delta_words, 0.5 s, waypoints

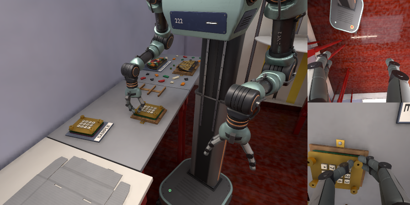R -136 571 853, 0 100 0, -97 0 26, 13, tips 0 -20 146, 12 6 145, -12 14 147. L 229 506 434, 0 100 0, 85 0 -52, 126, tips 0 75 145, 12 -74 147, -12 -74 147. Base. Camera 621, -3 53 85, 100 6 0

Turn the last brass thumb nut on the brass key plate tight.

R right 1 up 5 away 1 tipaway 0 open 25t500494500i500523501m500512500 L right 1 tipaway 0 B500500500
